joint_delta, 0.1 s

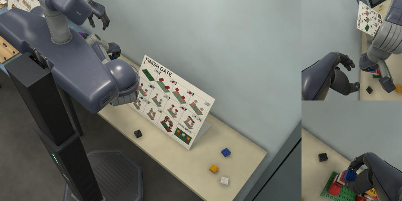R joints -58 44 -14 50 -25 -79 70, 408 250 123, 1 0 -100, 100 2 1, 26, tips 15 26 124, 23 66 125, 6 67 125, -10 42 56, -22 41 51. L joints 76 54 -55 101 86 -101 -46, 406 319 311, 0 0 -100, -50 87 0, 42, tips 15 -18 125, 24 -75 125, 6 -75 125, -10 -41 66, -21 -39 59. Torso joints 684. Base. Camera -324 -727 1328, 44 41 -80, 68 -73 -1

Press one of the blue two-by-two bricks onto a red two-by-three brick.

R502503499493499504500485t504532487i498482494m499486494r500500501l501499501 L500500500499500500500501t500500500i500500500m500499500r500500499l501500500 B500500500
